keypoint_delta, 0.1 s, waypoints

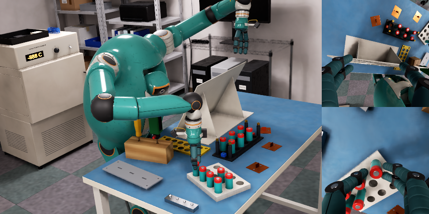R 67 723 1313, -1 100 0, 12 0 99, 29, tips 0 -23 145, 12 23 146, -12 22 147. L 325 446 1831, -13 97 -23, -44 -26 -86, 95, tips 0 58 146, 12 -54 147, -12 -54 147. Base. Camera 793, -3 35 93, 100 8 0

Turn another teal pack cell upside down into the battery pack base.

R500506500502499514499500485t500508500i500494500m500491500 L504497485493452470450487407t500488500i500517500m500517500 B500500500
